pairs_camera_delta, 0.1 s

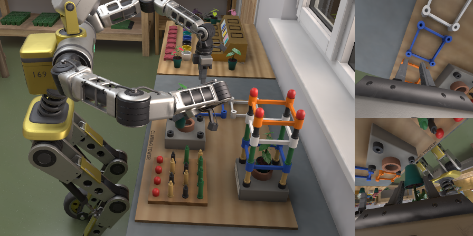R 13 -11 1232, -53 30 79, -69 39 -62, 48. L 106 -166 1529, -3 83 56, 14 55 -82, 30. Base. Camera 854, 3 -83 -56

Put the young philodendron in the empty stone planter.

R: position x=+9 y=-14 z=+34 rotation rx=+0.3 ry=-7.9 rz=-5.3 grip=-2 | L: position x=+0 y=+0 z=+0 | base forward=+0 left=+0 turn_left=+0.0
